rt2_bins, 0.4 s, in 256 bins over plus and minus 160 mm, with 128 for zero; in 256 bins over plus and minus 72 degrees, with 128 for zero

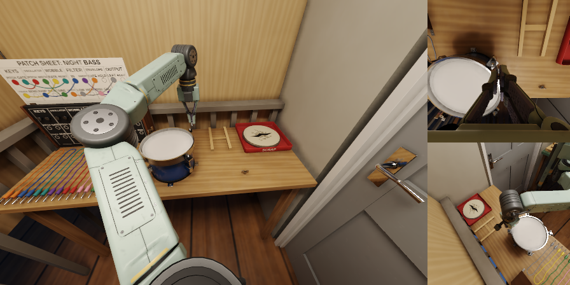R 816 -86 210, -1 -1 -100, -20 -98 1, 3. Head -16 39. Camera 238 -24 533, 75 -21 -63, -28 -96 0

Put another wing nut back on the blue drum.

0 134 136 115 128 128 142 254 128 128
